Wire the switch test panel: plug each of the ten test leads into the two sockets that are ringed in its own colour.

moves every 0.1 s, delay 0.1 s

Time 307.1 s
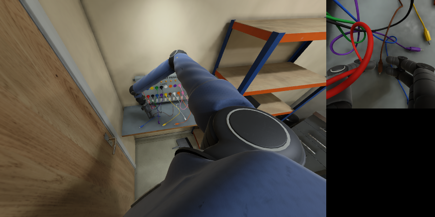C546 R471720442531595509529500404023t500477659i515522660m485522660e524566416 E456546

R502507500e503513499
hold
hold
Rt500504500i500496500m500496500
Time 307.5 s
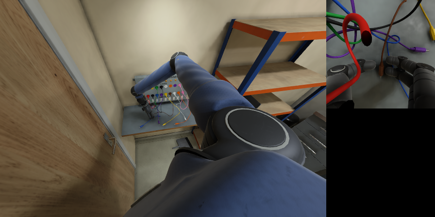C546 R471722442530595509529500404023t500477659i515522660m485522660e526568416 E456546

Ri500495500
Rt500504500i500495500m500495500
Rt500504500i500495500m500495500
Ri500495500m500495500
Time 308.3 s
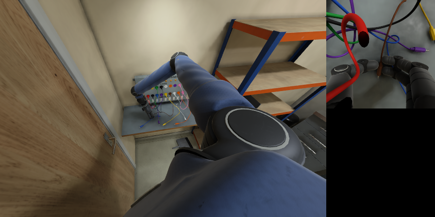C546 R471722442530595509529500404006t500484659i515511661m485514661e526568416 E456546

Ri500494499
Ri500494500
Ri500494500
Rt500505498i500498498m500497499
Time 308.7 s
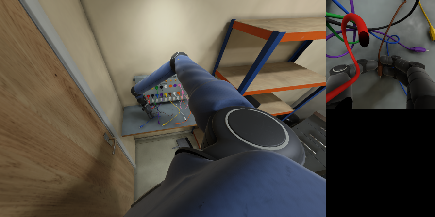C546 R471722442530595509529500404007t500481659i515506661m485516660e526568416 E456546

Rt500511495i500495496m500492497
Rt500513493i500493494m500490495
Rt500513493i500491494m500489495
Rt500514492i500489493m500487494
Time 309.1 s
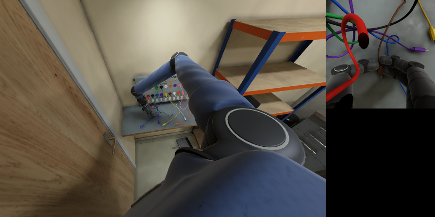C546 R471722442530595509529500404002t500485658i515505660m485515660e526568416 E456546

hold
Rt500514492i500489493m500486493
Ri500488493
Rt500515491
Rm500485493
Rt500516490i500488492m500485492
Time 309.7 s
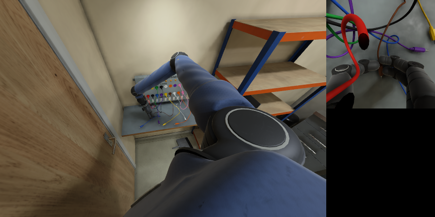C546 R471722442530595509529500404001t500486658i515505660m485515660e526568416 E456546

Ri500487492m500484492
hold
Rt500517489i500486491
Rm500483491
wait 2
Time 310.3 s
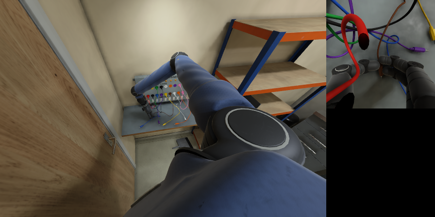C546 R471722442530595509529500404000t500486658i515504659m485515660e526568416 E456546

R500492496t500518488i500485490m500482490
R501485491t500519488
R504479480
R507474470500501500500
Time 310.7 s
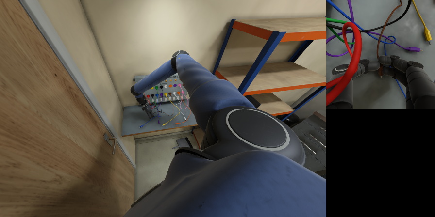C546 R472718440530595509529500404000t500487657i515504659m485514660e527566416 E456546

R514466467500507501500
R521458471499514502500
R528452479498519503500e551477500
R531450486497522504500
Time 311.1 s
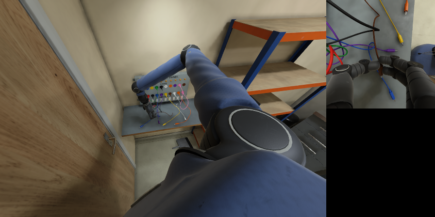C546 R479702427528596505516501401000t500487658i515504659m485515660e541559418 E456546

R533451493498524505500
R536453499498526505500
R539453504499528505500e567485485
R540455508499529505500
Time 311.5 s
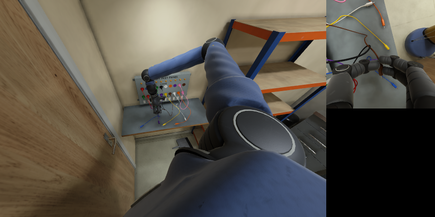C546 R493682425520598495479499402000t500487658i515504659m485515660e568550415 E456546

R542458511500530506500
R544461514501531506500
R545466519502530505500
R546471523503529504500
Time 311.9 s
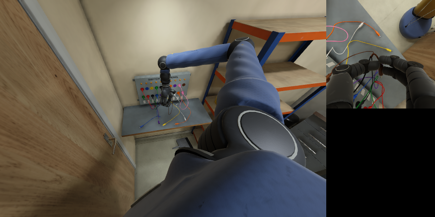C546 R511665431506599490439496421000t500487658i515504659m485515660e599547405 E456546

R545476527503528504500
R545480529504527504500
R546482531504526503500
R545485531504523502500
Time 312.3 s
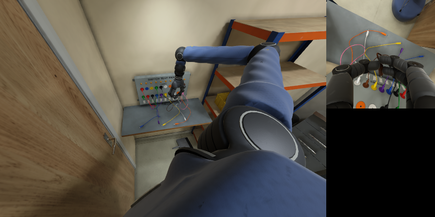C546 R533655446495600495410493457000t500487658i515504659m485515660e625550389 E456546

R544490535504521502500
R541494538504517501500
R536501540503511500500
R529508539502505500500
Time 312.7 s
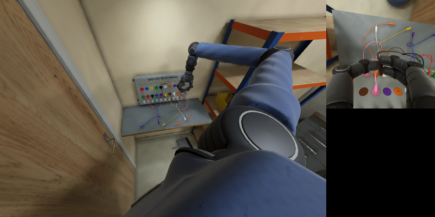C546 R549653461492600501402492480000t500487658i515504659m485515660e631551384 E456546

R518513535
R508514530
R500513521
R497510514
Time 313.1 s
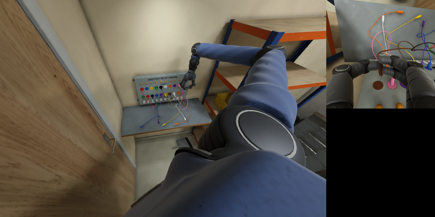C546 R557660477491600501402492483000t500487658i515504659m485515660e625551388 E456546

R498505506
R499501502
hold
hold
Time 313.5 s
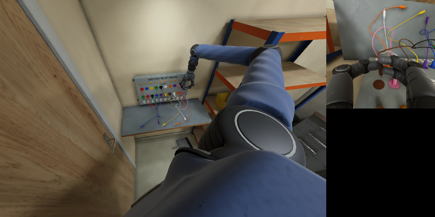C546 R556662480492600502402492482000t500487658i515504659m485515660e623551390 E456546

R499498498
hold
hold
hold
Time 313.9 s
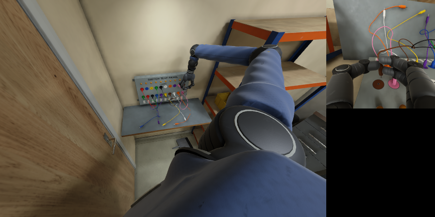C546 R556662480492600502402493482000t500487658i515504659m485515660e623551390 E456546

R500498502502505500500
R499498507503509501500
R499498509502508501500
R498499509502505500500
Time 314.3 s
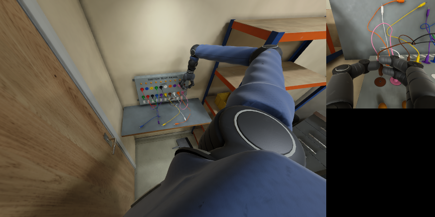C546 R556662482491599505401492490000t500487658i515504659m485515660e623551389 E456546

R498500507501503500500
R499500504
R499500502
R499500501
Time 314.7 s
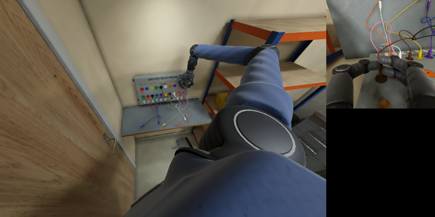C546 R555662486492599506400492494000t500487658i515504659m485515660e622551391 E456546

R499498502501500500500
R499497502
hold
R500497500
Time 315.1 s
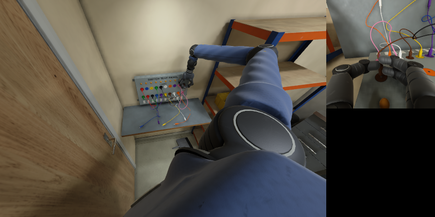C546 R555663487492599507400492494000t500487658i515504659m485515661e620551392 E456546

hold
hold
hold
R499498501
R499497503
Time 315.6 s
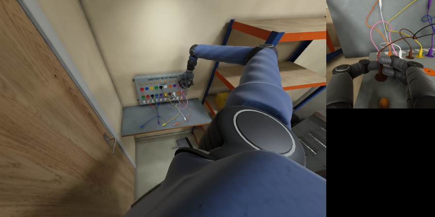C546 R555663487492599507401492494000t500487658i515504659m485515661e620551392 E456546

R498497504
R498497506
R498498507
R498497507
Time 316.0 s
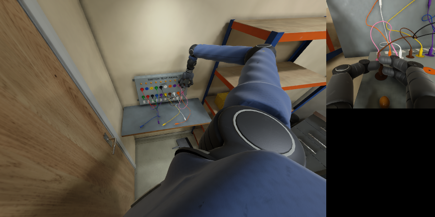C546 R555663489492599507401492494000t500487658i515504659m485515661e619551394 E456546

R498497509
R497498511
R497498513
R496498514
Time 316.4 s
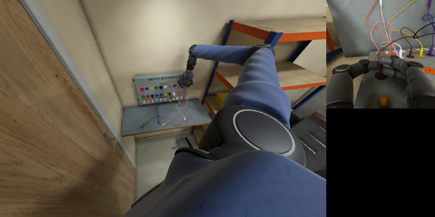C546 R555663491492599507401492493000t500487658i515504659m485515661e618551395 E456546

R496497514
R496496514
hold
hold
R496497515
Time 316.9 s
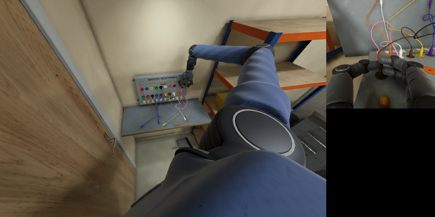C546 R555663491492599508401493493000t500487658i515504659m485515661e618551396 E456546

R495498517
R495497517
R495496517
hold
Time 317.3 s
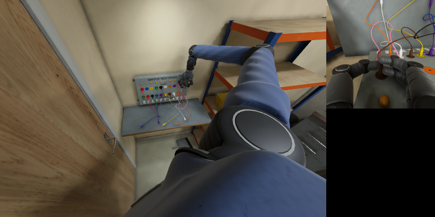C546 R555663492492599508401493493000t500487658i515504660m485515661e617551396 E456546

hold
R495497518
R495498519
R494497519
R494496519
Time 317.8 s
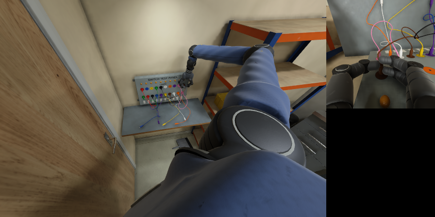C546 R555663492492599508401493493000t500487658i515504660m485515661e617552397 E456546

hold
hold
R498500501500500500500
hold
hold
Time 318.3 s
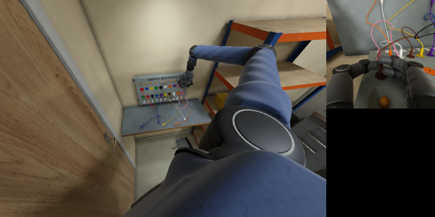C546 R555663490492599510401493492000t500487658i515504660m485515661e619552394 E456546

hold
hold
hold
hold
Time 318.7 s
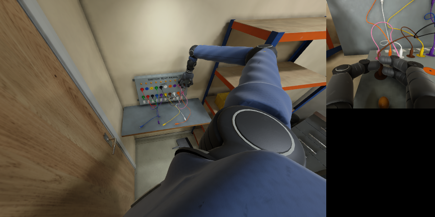C546 R555663490492599509401493491000t500487658i515504660m485514660e620551392 E456546

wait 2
R500497499m500482490
Rt500513492i500491493m500487493
R500497498t500501498i500505498m500497497
R500497497t500491502i500514500m500506500
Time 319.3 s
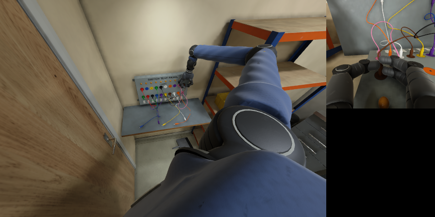C546 R555663489492599509401493491001t500487658i515506660m485515660e620551392 E456546

R500497496t500489503i500516500m500508500
R501497495t500489502i500515500m500508500
R501498494t500495500i500508501m500507500
R500498495t500499499i500502500m500502500
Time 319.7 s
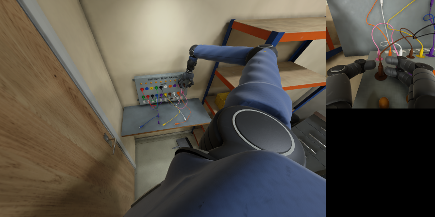C546 R555663488492599508401493492023t500476660i515521660m485522660e620551392 E456546

R500498496m500499500
Ri500499500
hold
hold
R500498499500494500500
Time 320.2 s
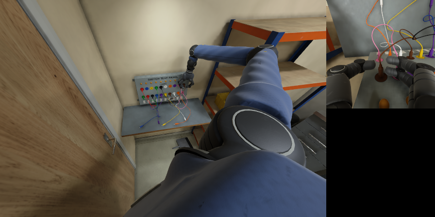C546 R555663487492599508401493492023t500476659i515522660m485522660e621551391 E456546

R499498500500489500500t500504500i500496500m500496500
R499498500500492500500t500505500i500495500m500495500
Ri500495500
Rt500504500i500495500m500495500
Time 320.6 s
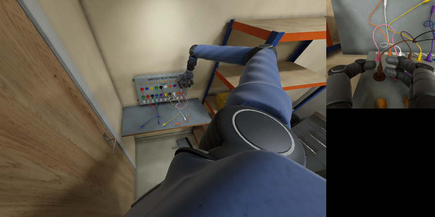C546 R555663488491599507402493482018t500479659i515519660m485519660e620551392 E456546

Rt500503500i500495500m500495500
Rt500503500i500495500m500495500
Rt500504500i500495500m500495500
Rt500504500i500495500m500501500
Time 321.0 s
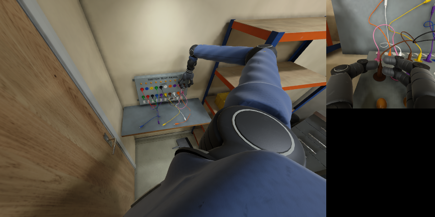C546 R555663488491599507402493482008t500483659i515514660m485514660e620551392 E456546

Rt500504500i500495500m500501500
Rt500500499i500500499m500499499
Rt500506495i500496497m500491496
Rt500505496m500492497
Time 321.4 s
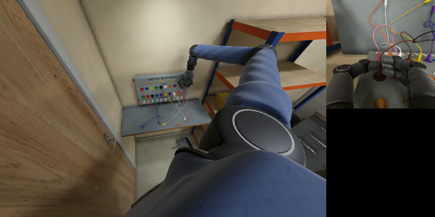C546 R555663488491599507402493482002t500487659i515509660m485514660e620551392 E456546

Rt500503499i500498500m500495499
hold
Rt500502499m500495498
Rt500503498i500498499
